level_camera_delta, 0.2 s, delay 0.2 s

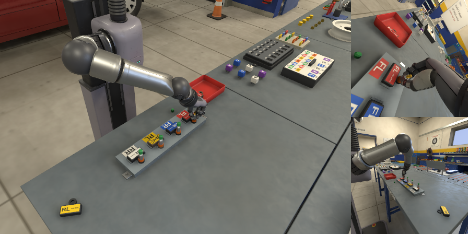R 101 621 687, 0 100 0, 81 0 59, 7, tips 12 30 105, 20 51 106, 5 48 106, -9 36 47. Base. Camera 1524, 3 68 74, 100 -4 0

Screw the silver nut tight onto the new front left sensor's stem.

R500500500500478500508t500495500i500505500m500505499r500500500 B500500500
